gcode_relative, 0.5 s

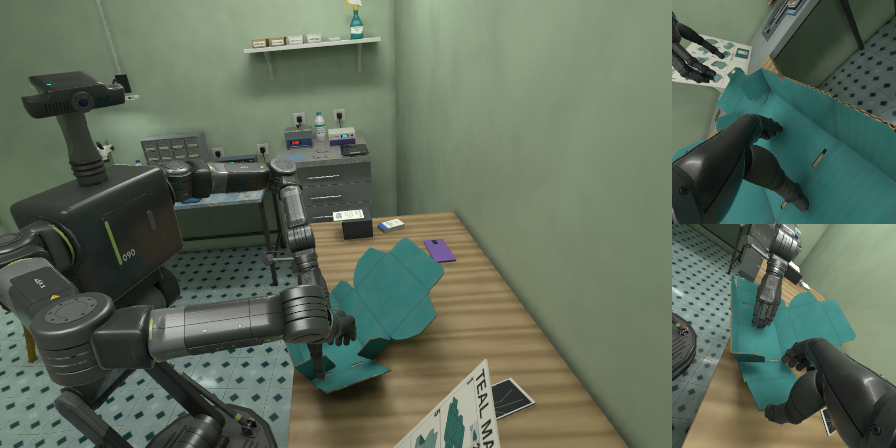R 572 -102 995, 0 3 -100, -6 100 3, 70, tips 15 5 124, 21 89 125, 4 89 125, -12 90 122, -27 90 109. L 444 136 863, 18 5 -98, -37 93 -2, 96, tips 16 13 122, 19 -106 124, 1 -108 125, -13 -107 122, -28 -104 103. Base. Camera 805 -613 1548, -32 84 -44, 95 31 -8

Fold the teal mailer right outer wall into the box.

T1 G91 G1 X40.3 Y12.3 Z-15.6 A1.6 B-0.2 C-13.8 S85.7
T1 M100 (thumb) -0.1 -2.6 0.1
T1 M100 (index) 0.1 3.9 0.1
T1 M100 (middle) -0.1 3.9 0.1
T1 M100 (ring) -0.1 3.9 0.1
T1 M100 (little) -0.4 3.4 -1.4
T2 G91 G1 X0.3 Y-0.1 Z-0.1
